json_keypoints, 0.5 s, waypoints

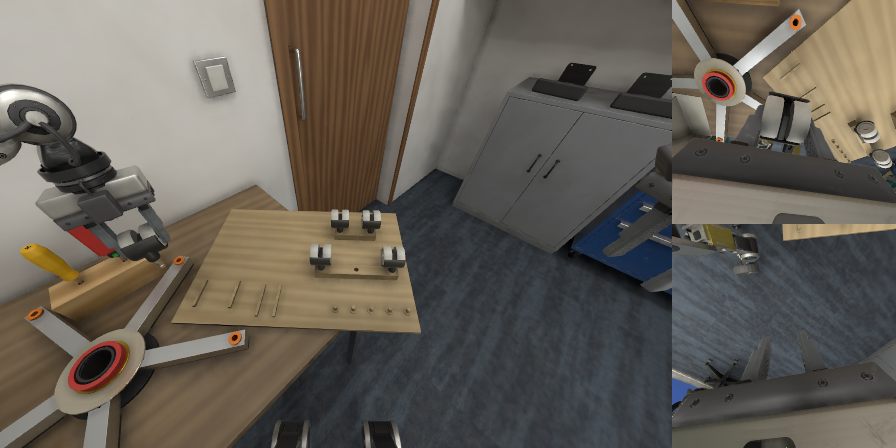R 271 -359 302, 0 0 -100, 99 11 0, 37. L 370 338 220, -11 -8 -99, 59 -81 0, 49. Base. Head 0 46. Camera 120 0 526, 69 0 -72, 0 -100 0
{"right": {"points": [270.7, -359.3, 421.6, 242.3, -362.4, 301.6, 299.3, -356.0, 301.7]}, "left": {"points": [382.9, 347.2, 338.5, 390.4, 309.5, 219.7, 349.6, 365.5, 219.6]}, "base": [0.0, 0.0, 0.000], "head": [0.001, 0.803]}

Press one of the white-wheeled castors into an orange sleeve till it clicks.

{"right": {"points": [270.7, -359.4, 421.6, 242.4, -362.5, 301.6, 299.4, -356.1, 301.6]}, "left": {"points": [345.4, 530.1, 372.4, 357.3, 495.8, 254.2, 309.5, 531.1, 254.1]}}
